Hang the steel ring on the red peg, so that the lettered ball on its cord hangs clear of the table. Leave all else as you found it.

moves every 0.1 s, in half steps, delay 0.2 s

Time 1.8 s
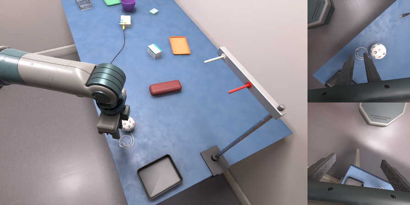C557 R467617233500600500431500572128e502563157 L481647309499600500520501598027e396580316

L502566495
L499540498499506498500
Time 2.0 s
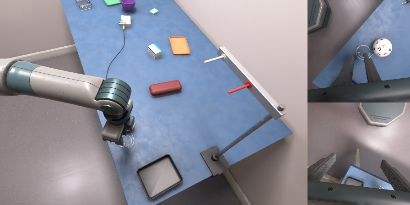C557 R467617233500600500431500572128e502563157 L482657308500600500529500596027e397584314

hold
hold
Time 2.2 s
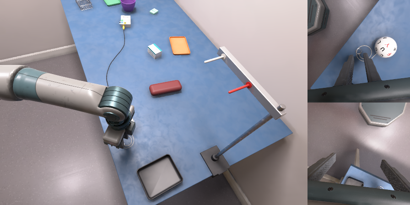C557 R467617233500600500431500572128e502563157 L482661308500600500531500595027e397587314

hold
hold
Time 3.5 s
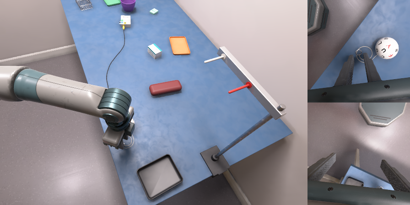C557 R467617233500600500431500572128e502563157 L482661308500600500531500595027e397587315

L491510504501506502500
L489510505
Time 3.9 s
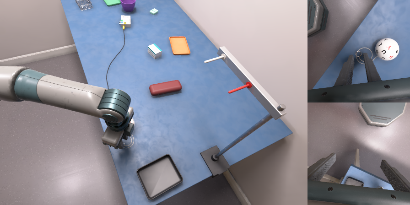C557 R467617233500600500431500572128e502563157 L481662308499600500533500594027e396588315

L491512504500504500500
L493512503
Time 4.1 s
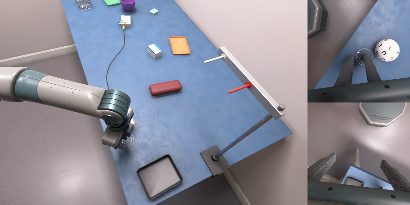C557 R467617233500600500431500572128e502563157 L481663309500600500535500594027e396589316

L496512502
L496512500
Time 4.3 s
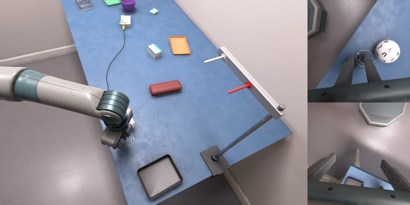C557 R467617233500600500431500572128e502563157 L480665309500600500535500594027e395589316

L496514500
L496514500
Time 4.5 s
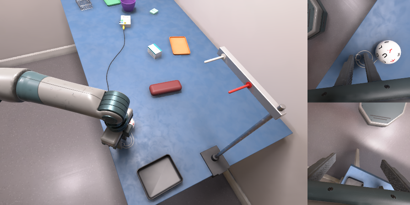C557 R467617233500600500431500572128e502563157 L480666309499600500535500594027e396590316

L496514500
L498512501
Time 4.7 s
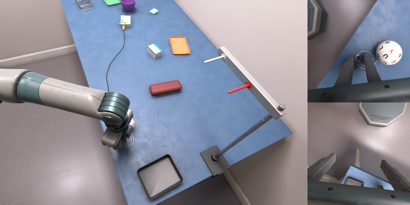C557 R467617233500600500431500572128e502563157 L480667309499600500535500594027e395591316

L498512501
L497512499
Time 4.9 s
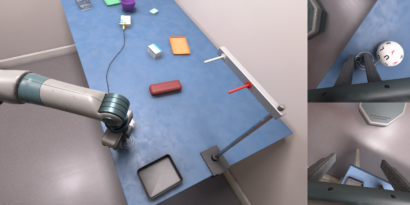C557 R467617233500600500431500572128e502563157 L480669309499600500535500594027e395592316

L497498499
hold
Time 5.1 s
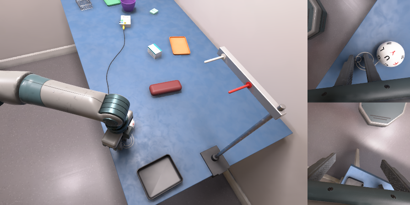C557 R467617233500600500431500572128e502563157 L480669309500600500535500594027e396592316

hold
hold
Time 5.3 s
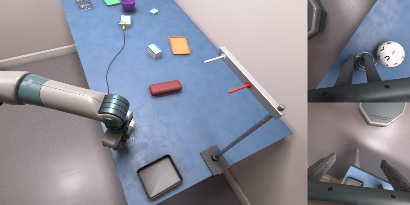C557 R467617233500600500431500572128e502563157 L480669309499600500535500594027e396592316

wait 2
L497498499500500500497
hold
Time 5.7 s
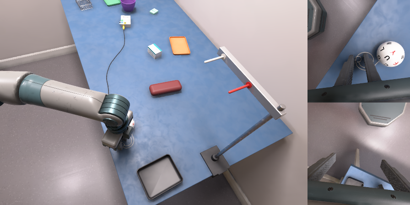C557 R467617233500600500431500572128e502563157 L480669309499600500535500594027e396592316

L496498500500500500497
hold
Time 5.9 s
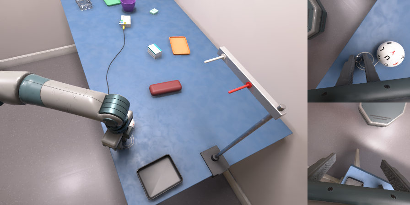C557 R467617233500600500431500572128e502563157 L480669309499600500535500594024e396592316

L496498500499500498497
hold
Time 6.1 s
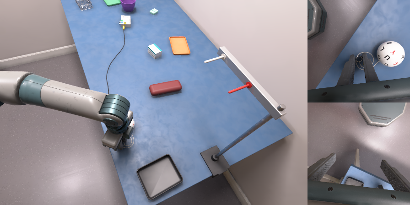C557 R467617233500600500431500572128e502563157 L480669309499600500535500594021e396592316

hold
hold
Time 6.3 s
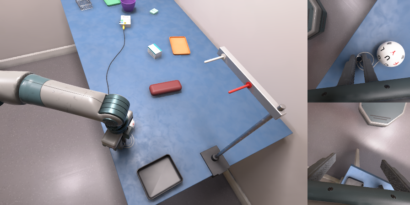C557 R467617233500600500431500572128e502563157 L480669309500600500535500594019e395592316

L495494503
L487490506
L472488515
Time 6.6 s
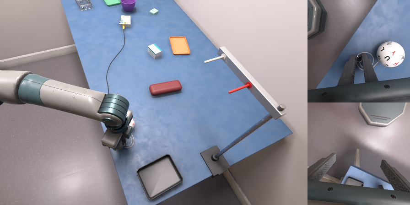C557 R467617233500600500431500572128e502563157 L480669309500600500535500594019e395592316

L456490525
L449494532
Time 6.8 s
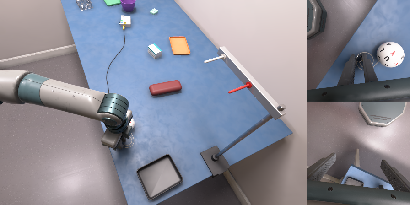C557 R467617233500600500431500572128e502563157 L479668310500600500535500594019e394592318

L451500532500500500500
L465506520
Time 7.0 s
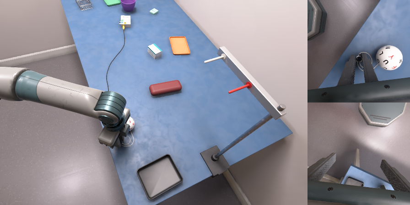C557 R467617233500600500431500572128e502563157 L476668312500600500535500594019e390591322

L480512509500500500504
hold
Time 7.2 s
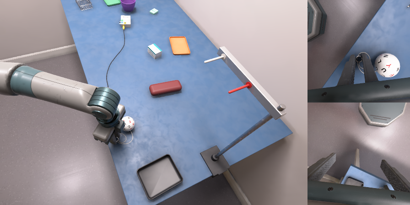C557 R467617233500600500431500572128e502563157 L472668315500600500535500594020e387592325

hold
hold
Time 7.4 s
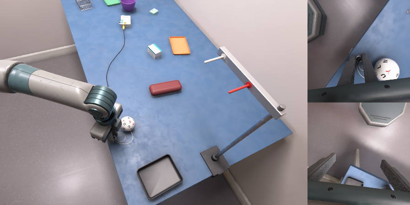C557 R467617233500600500431500572128e502563157 L471669315500600500535500593023e386592326

L496504502501500502497
hold
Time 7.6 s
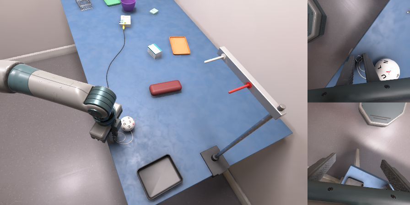C557 R467617233500600500431500572128e502563157 L471669315500600500535499593023e386592326

L496504500499500503497
hold
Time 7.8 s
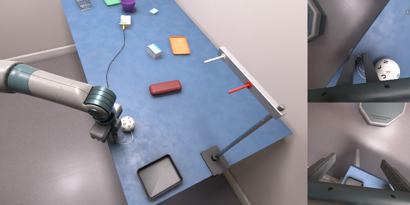C557 R467617233500600500431500572128e502563157 L471669315500600501536499593020e386592325

hold
L496504500500500500500
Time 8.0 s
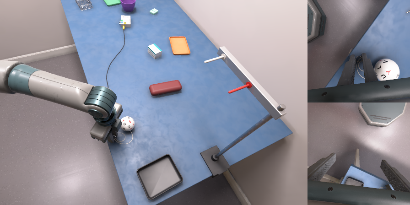C557 R467617233500600500431500572128e502563157 L471669316500600501535500593019e386592325

hold
hold
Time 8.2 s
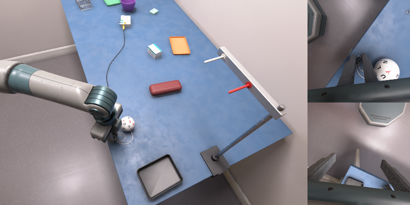C557 R467617233500600500431500572128e502563157 L471669316500600500536500593019e386592325

hold
L496496500498500501500
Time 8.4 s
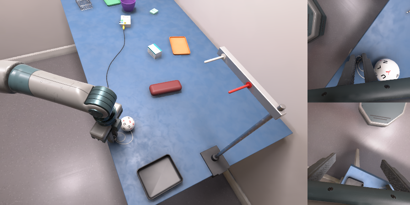C557 R467617233500600500431500572128e502563157 L471669316500600501536499593019e386592325

L495486503498502501500
L490480511498510501500
L485478525497520499500
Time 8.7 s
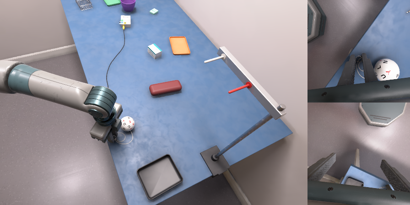C557 R467617233500600500431500572128e502563157 L471668316500600501536500593019e386592325

L475482542499532498500e478488519
L468488559500542500500
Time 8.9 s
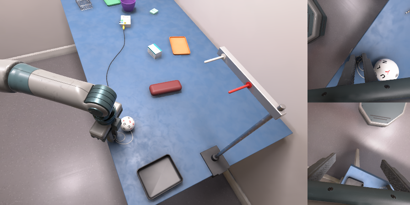C557 R467617233500600500431500572128e502563157 L470667317500600500538500592019e385591326

L464492574500548500500
L463498581500550500500
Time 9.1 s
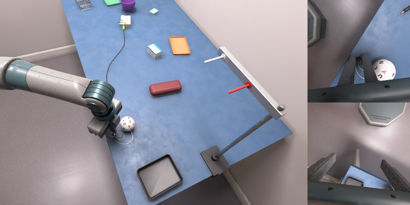C557 R467617233500600500431500572128e502562157 L468665321500600500550500587019e383590329

L464502580500550500500
L468506574500550500500
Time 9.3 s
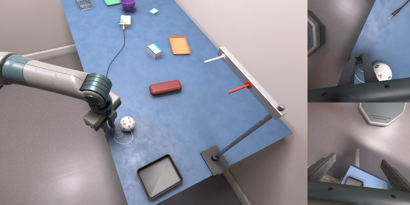C557 R467617233500600500431500572128e503562157 L465665328500600500562500579019e380590331

L475508560500548500500
L483508543500544500500
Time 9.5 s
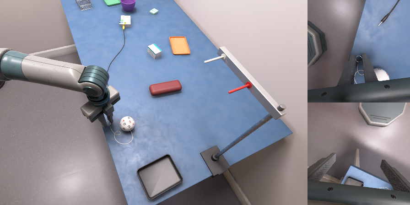C557 R467617233500600500431500572128e503562157 L463665333500600499570501572019e377590333

L488506527502534499500
L493504514502522499500
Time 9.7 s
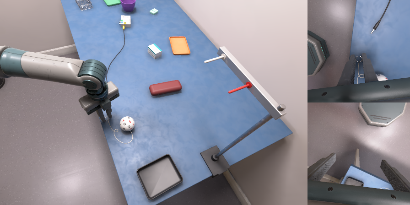C557 R467617233500600500431500572128e503562157 L461666338500600499579501561019e376591333

L496502506502512499500
L496500502
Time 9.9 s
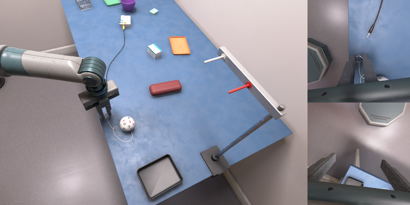C557 R467617233500600500431500572128e503562157 L460667340500600499585501553019e375591334

hold
hold
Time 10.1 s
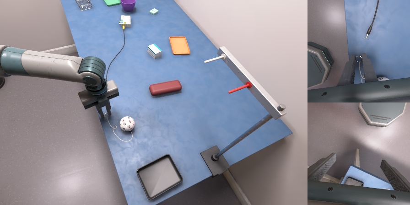C557 R467617233500600500431500572128e503562157 L460667341500600500586500551019e375592334

L500502496
L502504490
